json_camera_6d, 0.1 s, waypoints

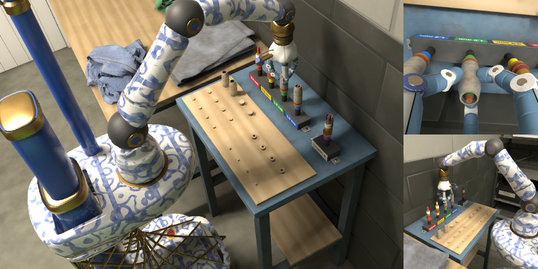R 267 -186 1437, 14 66 74, -1 -74 67, 20, tips 0 -19 146, 14 8 145, -16 10 145. Base. Camera 1101, -14 -66 -74
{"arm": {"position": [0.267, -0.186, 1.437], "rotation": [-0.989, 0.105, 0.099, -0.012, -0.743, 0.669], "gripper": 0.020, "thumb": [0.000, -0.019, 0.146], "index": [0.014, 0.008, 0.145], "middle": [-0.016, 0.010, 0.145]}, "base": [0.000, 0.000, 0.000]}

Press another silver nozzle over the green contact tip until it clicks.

{"arm": {"position": [0.267, -0.188, 1.436], "rotation": [-0.989, 0.112, 0.093, -0.022, -0.744, 0.668], "gripper": 0.022, "thumb": [0.000, -0.020, 0.146], "index": [0.016, 0.008, 0.145], "middle": [-0.018, 0.011, 0.145]}, "base": [0.000, 0.000, -0.001]}
